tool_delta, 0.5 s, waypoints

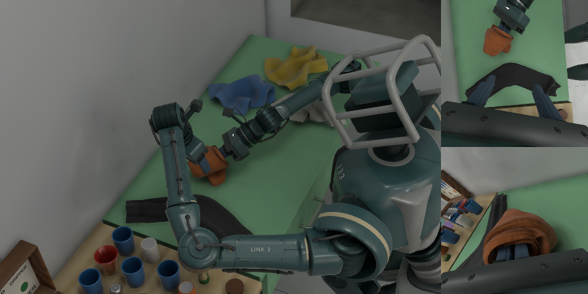R -148 1338 1356, -84 45 -29, -13 35 93, 4. L -162 1179 1210, 17 94 30, 70 10 -70, 70. Base. Camera 2174, -6 68 73, 100 8 0

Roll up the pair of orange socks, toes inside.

R503528503497499477496 L500500500
